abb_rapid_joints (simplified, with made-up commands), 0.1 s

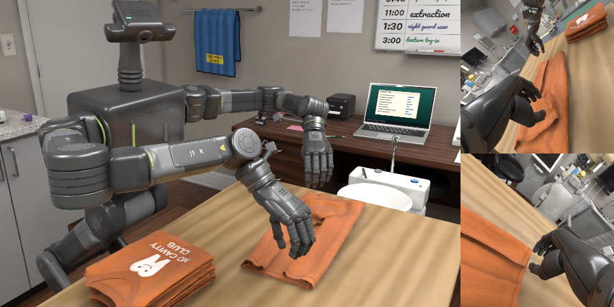R joints 104 33 -96 103 59 -73 74, 562 -88 80, 4 0 -100, 100 4 4, 24, tips 15 27 124, 21 66 125, 4 67 126, -12 67 121, -28 69 109. L joints 79 72 -70 113 108 -48 -27, 465 211 88, 12 -23 -97, -48 84 -26, 27, tips 15 -26 124, 21 -67 125, 4 -67 125, -12 -68 121, -28 -70 109. Torso joints 224. Base. Camera 882 -752 543, -54 77 -34, 82 57 -2
T_ROB_R: MoveAbsJ [104.2,32.9,-96.2,102.9,58.7,-73.2,74.3], v10, fine, tool0;
T_ROB_R: g_MoveTo 24.1;
T_ROB_R: Set_thumb [14.9,27.3,124.3];
T_ROB_R: Set_index [20.7,66.3,125.3];
T_ROB_R: Set_middle [4.3,66.5,125.5];
T_ROB_R: Set_ring [-12.1,66.6,121.4];
T_ROB_R: Set_little [-28.0,68.5,109.1];
T_ROB_L: MoveAbsJ [79.0,71.6,-69.5,112.9,108.2,-47.8,-27.3], v10, fine, tool0;
T_ROB_L: g_MoveTo 26.5;
T_ROB_L: Set_thumb [14.8,-25.8,124.1];
T_ROB_L: Set_index [20.9,-67.4,125.3];
T_ROB_L: Set_middle [4.2,-67.2,125.2];
T_ROB_L: Set_ring [-12.3,-67.9,121.3];
T_ROB_L: Set_little [-27.9,-70.3,109.3];
Set_torso [223.9];
Set_base [0.0,0.0,0.0];

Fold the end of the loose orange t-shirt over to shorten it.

T_ROB_R: MoveAbsJ [104.8,33.0,-95.6,102.9,59.5,-73.8,73.7], v80, fine, tool0;
T_ROB_R: g_MoveTo 24.5;
T_ROB_R: Set_thumb [14.9,26.4,124.6];
T_ROB_R: Set_middle [4.4,66.6,125.5];
T_ROB_R: Set_ring [-12.1,66.6,121.3];
T_ROB_R: Set_little [-27.9,68.6,109.1];
T_ROB_L: MoveAbsJ [79.8,71.5,-68.9,112.8,108.6,-48.8,-26.7], v80, fine, tool0;
T_ROB_L: g_MoveTo 26.7;
T_ROB_L: Set_thumb [15.6,-25.1,124.6];
T_ROB_L: Set_index [20.9,-67.2,125.3];
T_ROB_L: Set_middle [4.2,-67.1,125.2];
T_ROB_L: Set_ring [-12.3,-68.0,121.2];
T_ROB_L: Set_little [-27.8,-70.3,109.2];
